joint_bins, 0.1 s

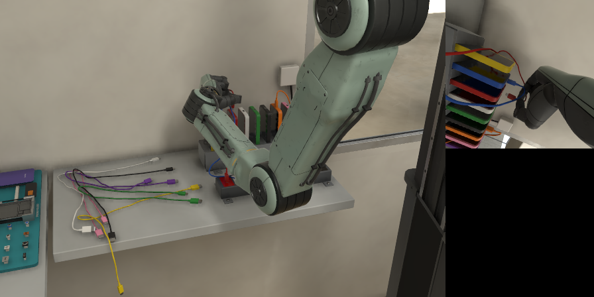R joints 63 20 82 -65 -46 -16, 220 -691 1056, -76 -61 -23, 61 -79 5, 0, tips 22 49 129, 25 62 131, 8 54 76, -14 52 67. Torso joints 745. Camera 285 672 1612, -2 -88 -47, -100 2 -1

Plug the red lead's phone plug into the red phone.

127 129 125 120 127 133 0 128 128 128 128 128 128 128 128 128 128 128 128 128
